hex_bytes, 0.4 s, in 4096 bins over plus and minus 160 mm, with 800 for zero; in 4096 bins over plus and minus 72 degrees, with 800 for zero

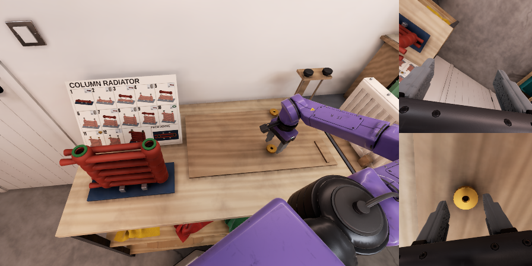R 312 636 442, -1 100 0, -44 0 90, 54. L -540 235 74, 0 100 0, -84 0 -54, 94. Base. Head -33 52. Camera 695, 0 78 62, 100 0 0

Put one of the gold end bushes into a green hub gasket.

8058018C58008008006CF800800800800800800000800800800800800
